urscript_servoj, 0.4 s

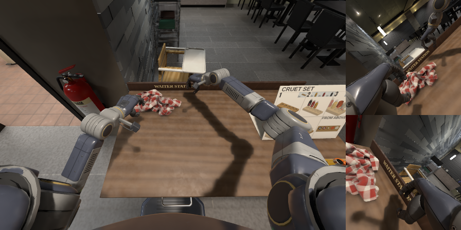R joints 30 68 -79 59 70 -40 -5, 688 -116 914, 15 10 -98, 84 51 18, 37, tips 14 20 123, 25 71 128, 6 72 126, -10 40 66, -22 39 59. L joints -97 -29 88 125 23 -57 10, 480 161 982, 41 -13 -90, -86 27 -43, 35, tips 15 -22 124, 24 -71 125, 6 -72 125, -10 -40 66, -21 -39 60. Torso joints 602. Base. Head 0 54. Camera 106 0 1453, 58 0 -81, 0 -100 0
servoj([0.5172, 1.1786, -1.3775, 1.0299, 1.2153, -0.7019, -0.0918]) # right
rq_move(158) # right
set_thumb([0.014, 0.020, 0.123]) # right
set_index([0.025, 0.071, 0.128]) # right
set_middle([0.006, 0.072, 0.126]) # right
set_ring([-0.010, 0.040, 0.066]) # right
set_little([-0.022, 0.039, 0.059]) # right
servoj([-1.6855, -0.4977, 1.5341, 2.1814, 0.4013, -1.0005, 0.1713]) # left
rq_move(162) # left
set_thumb([0.015, -0.022, 0.124]) # left
set_index([0.024, -0.071, 0.125]) # left
set_middle([0.006, -0.072, 0.125]) # left
set_ring([-0.010, -0.040, 0.066]) # left
set_little([-0.021, -0.039, 0.060]) # left
set_torso([0.602])
set_base([0.000, 0.000, 0.0000])
set_head([0.0000, 0.9492])

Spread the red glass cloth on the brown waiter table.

servoj([0.4417, 1.1902, -1.4162, 1.0685, 0.9707, -0.7645, 0.2969]) # right
rq_move(161) # right
set_thumb([0.014, 0.021, 0.123]) # right
set_index([0.025, 0.072, 0.126]) # right
set_middle([0.006, 0.071, 0.125]) # right
set_little([-0.021, 0.040, 0.059]) # right
set_thumb([0.015, -0.021, 0.125]) # left
set_middle([0.006, -0.073, 0.125]) # left
set_ring([-0.010, -0.041, 0.065]) # left
